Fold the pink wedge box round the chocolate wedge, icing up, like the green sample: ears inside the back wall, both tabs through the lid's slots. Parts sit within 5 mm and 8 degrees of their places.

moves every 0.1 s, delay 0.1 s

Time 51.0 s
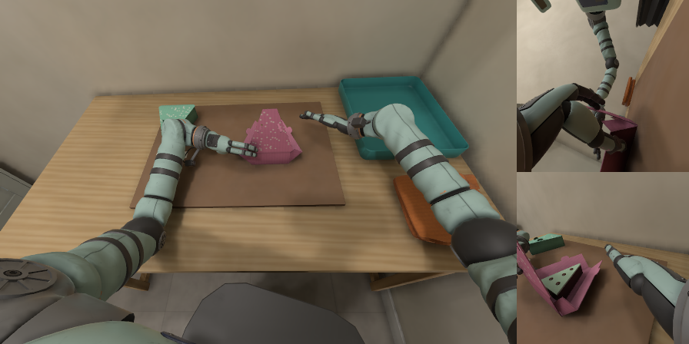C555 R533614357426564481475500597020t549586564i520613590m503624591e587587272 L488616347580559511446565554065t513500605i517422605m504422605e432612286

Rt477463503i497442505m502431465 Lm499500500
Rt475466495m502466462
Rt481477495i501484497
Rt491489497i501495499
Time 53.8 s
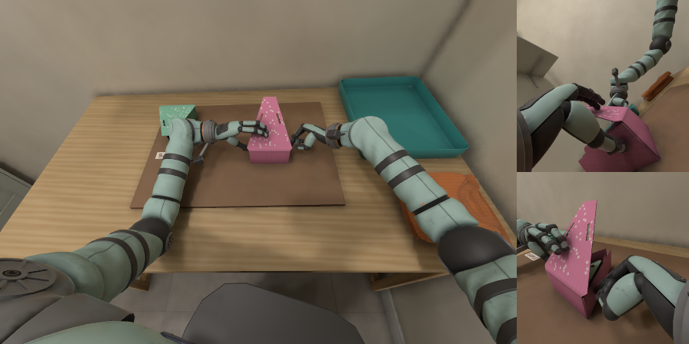C555 R519618353426564480474500597000t518537568i514540605m505537562e583592270 L495610353580559497441580501067t513501604i517422605m503421606e436613286

L502499505485496504500
Ri500499500 L502500505484497505500
L502500504484498505500
L502501504484498504500t500497500
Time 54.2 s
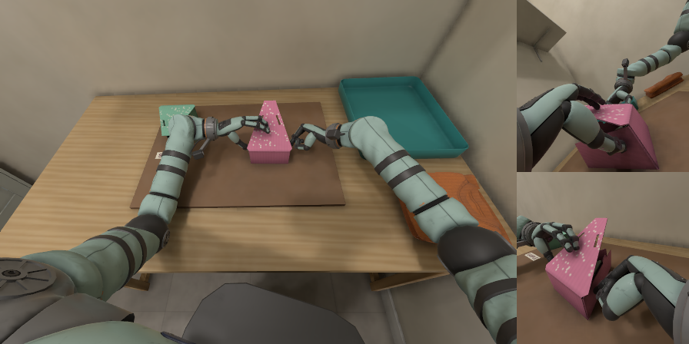C555 R519618353426564480474500597000t518537568i514540605m505537562e583592270 L496611355576563487435573479067t512501604i517422605m503421605e434612288

L502501504484499504500m500500501
L501500503488499503500
Lt501498500
L501498499499500501500
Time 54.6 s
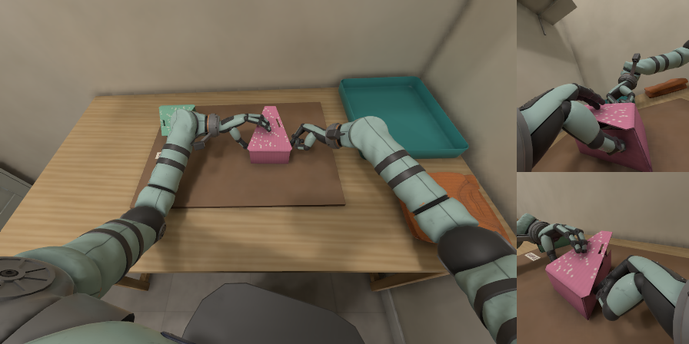C555 R519618353426564480474500597000t518537568i515539604m505537562e583592270 L496612357573563474432563462066t512500604i517422605m504421605e432609291

Ri500501500
L500499499500500500500
Lt501499501
Ri500501500 Lt501499501
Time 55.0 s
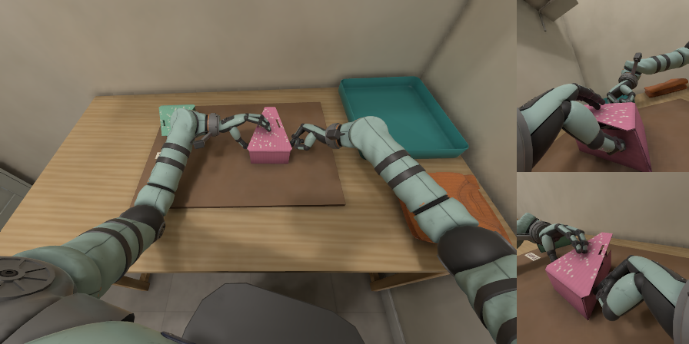C555 R519618353426564480474500596000t518537568i515538604m505537562e583592270 L496612357572564473431562462065t512499604i517422605m504421606e432609292

Lm499501500
R499498498 L501498499497499500500t501500500
R498498498i499504501 L502499501493499501500
L502501502490499502500
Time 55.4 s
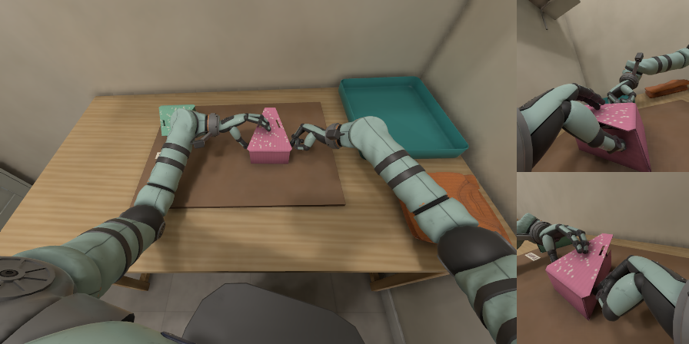C555 R519618353426564480474500597000t518537568i515538604m505537562e583592270 L496612357572563472432560459065t512499605i517422605m503421606e432609292

L501501502489498503500
Ri499502501 L500501501490498503500m500500499
Ri499503501 L501501501491498503500
Ri499504501 L501501501491498503500
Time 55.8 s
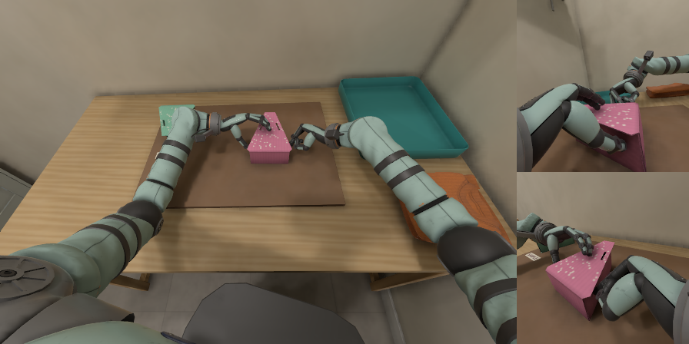C555 R519618353426564480474500596000t518537568i515539604m505537562e583592270 L497613358571561463430550449065t513500605i517422605m503422605e431607294

Ri499504501 L500501502491498503500
Ri499503501 L500500501493498502500t501500500
Ri499505501
Lm500500501
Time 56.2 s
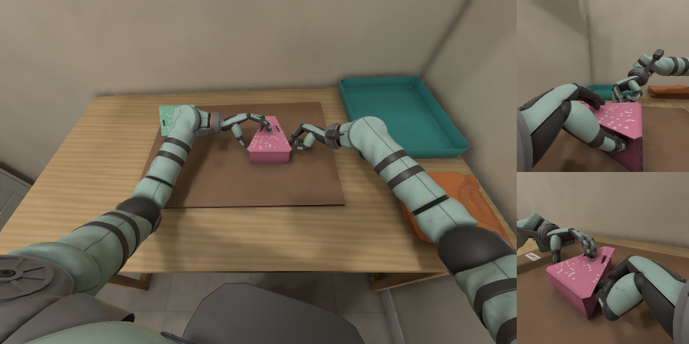C555 R519618353426564480474500596000t518537568i514542605m505537562e583592270 L497614359570558458430541442066t513500604i517422605m503421605e431606295

Ri500499500
Lm501500501
Ri500499500 L501500499498500502500
Ri500498499 L501501500494499504500e504497504
L501500500494498503500
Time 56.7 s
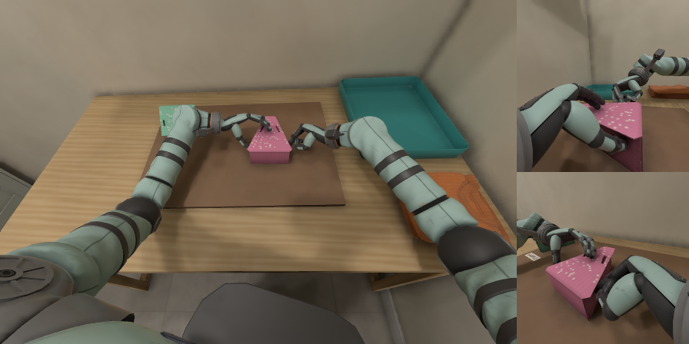C555 R519618353426564480474500597000t518537568i514543605m505537562e583592270 L497614359569559458430540441066t513500604i517422605m504421606e430605295

Lm498501500
Lm498501500
Ri500501500 L501501500500500501500
Lm497501500
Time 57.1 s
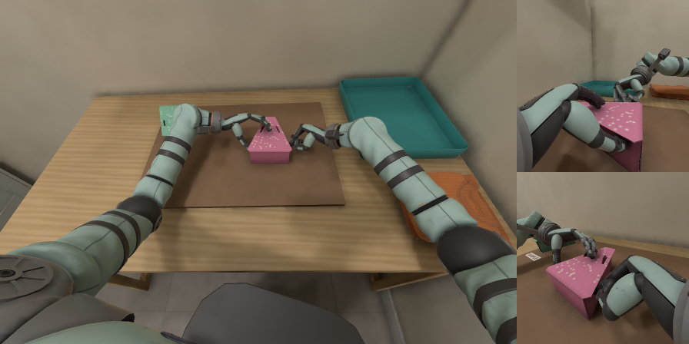C555 R519618353426564480474500597000t518537568i515538604m505537562e583592270 L497614360568558456430536438066t513500604i517422605m506421605e431605296

Lt500501500i500499500m497500500
R502498500i499504501 L500500499500504500500t500507500i500493500m496493500
R506498501 L498500499500508500500t500508499m496492500
R511494503 L489492499500505501500t500506500m496492500
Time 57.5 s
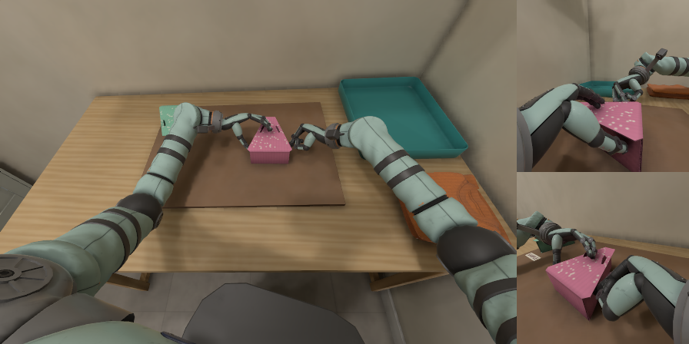C555 R519618353426564480474500596000t518537568i515538604m505537562e583592270 L497614360567558453427536441075t513504605i518417606m504418605e432604297

R516487503i500501501 L477480498500497503500t500501500m497495500
R517482500502501499500 L473476493500489504500m500499500
R515480494504501498500 L476478485501485504500m502502500
R514479490506500498500i500501500 L481481481501484505500
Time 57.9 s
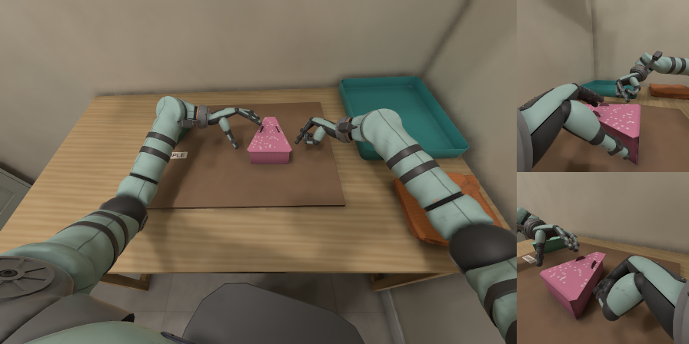C555 R526613354426565482475498597000t518537568i515539604m505537562e587590270 L487607358567561459431533436081t513507604i518414605m502412605e424604295

R513479488507500498500 L485484481500483505500
R511481487508501498500 L488485481500483505500
R508481485508501498500i500499500 L490486480500483505500
R506480483508500498500 L491487479500483504500e486507475
